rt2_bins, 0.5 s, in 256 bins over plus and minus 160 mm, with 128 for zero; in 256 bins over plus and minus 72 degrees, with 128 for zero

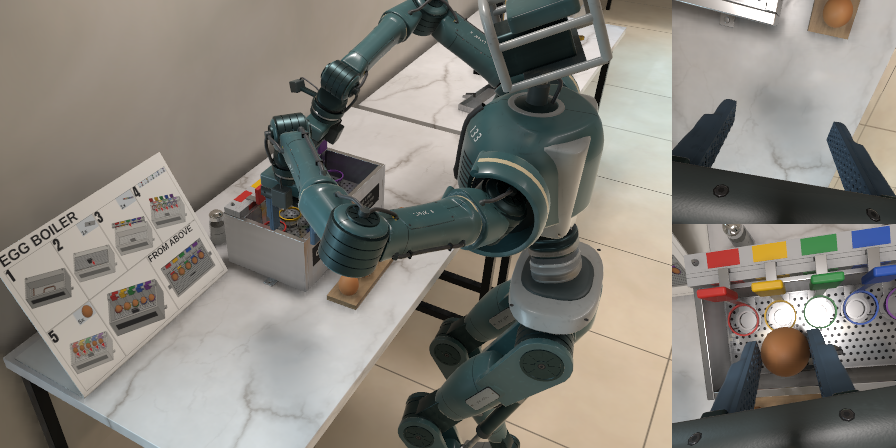R 476 55 244, 39 -1 -92, -3 -100 -1, 41. L 401 270 221, 0 0 -100, -99 14 0, 80. Base. Camera -84 1220 1005, 31 -75 -59, -92 -38 -1

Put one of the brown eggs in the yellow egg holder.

0 148 136 59 128 128 119 172 128 128 128 128 128 128 69 128 128 128
